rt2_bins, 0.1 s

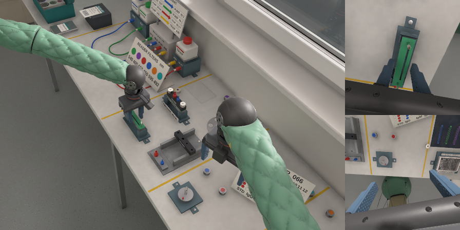R 656 -260 295, 0 0 -100, 0 -100 0, 110. L 766 196 61, 0 0 -100, -96 29 0, 35. Camera 154 -476 1072, 53 42 -74, 66 -75 4

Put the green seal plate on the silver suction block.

0 128 128 128 128 128 128 0 128 128 128 128 128 128 166
